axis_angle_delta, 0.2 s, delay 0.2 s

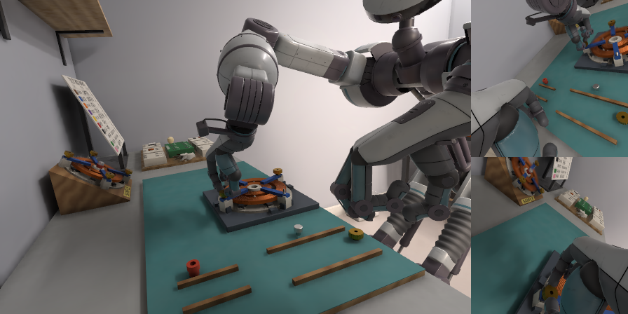R 768 41 68, -1 0 -100, 13 -99 0, 9, tips 22 37 133, 28 76 135, 9 56 79. L 642 389 126, 0 0 -100, -86 51 0, 17, tips 24 -32 133, 26 -84 135, 9 -54 93. Base. Camera 923 626 313, -30 -92 -25, -94 33 -9

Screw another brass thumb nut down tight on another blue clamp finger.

right position: 0.0 0.2 -0.2; rotation: -0.02 0.00 -1.00 17.1; gripper: 0.0; thumb: 0.6 1.4 -0.5; index: 0.2 -1.4 -0.7; middle: 0.0 0.0 0.0
left position: 0.0 0.0 0.0; gripper: 1.7; thumb: 0.0 0.0 0.0; index: 0.0 0.0 0.0; middle: 0.0 0.0 -0.1
base: 0.0 0.0 0.0
